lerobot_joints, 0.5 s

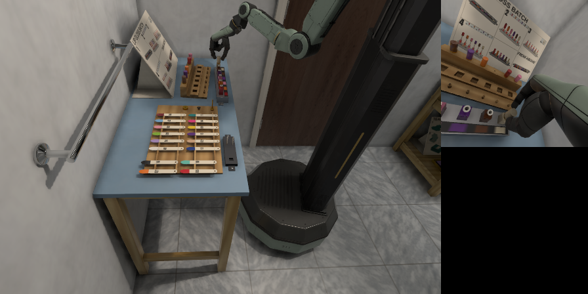R joints 42 10 92 20 -71 -35, 535 -305 862, 0 -1 -100, 99 -16 0, 11, tips 19 35 148, 21 78 150, 8 53 89, -14 48 79. Torso joints 740. Base. Camera 328 937 1415, 9 -71 -69, -98 -18 6
{"j1.pos": 42.4, "j2.pos": 9.9, "j3.pos": 91.7, "j4.pos": 20.2, "j5.pos": -70.5, "j6.pos": -34.9, "grip.pos": 10, "thumb_x.pos": 19.4, "thumb_y.pos": 34.7, "thumb_z.pos": 148.2, "index_x.pos": 21.0, "index_y.pos": 77.8, "index_z.pos": 150.1, "middle_x.pos": 8.3, "middle_y.pos": 52.6, "middle_z.pos": 89.3, "ring_x.pos": -13.5, "ring_y.pos": 48.3, "ring_z.pos": 79.5, "t1.pos": 740.3, "forward.pos": 0.0, "left.pos": 0.0, "turn_left.pos": 0.0}

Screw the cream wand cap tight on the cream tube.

{"j1.pos": 46.8, "j2.pos": 21.8, "j3.pos": 74.5, "j4.pos": 36.3, "j5.pos": -88.3, "j6.pos": -77.1, "grip.pos": 10, "thumb_x.pos": 19.4, "thumb_y.pos": 34.1, "thumb_z.pos": 148.5, "index_x.pos": 21.1, "index_y.pos": 77.3, "index_z.pos": 149.9, "middle_x.pos": 8.2, "middle_y.pos": 52.5, "middle_z.pos": 89.3, "ring_x.pos": -13.6, "ring_y.pos": 48.3, "ring_z.pos": 79.6, "t1.pos": 740.3, "forward.pos": 0.2, "left.pos": 0.0, "turn_left.pos": 0.0}
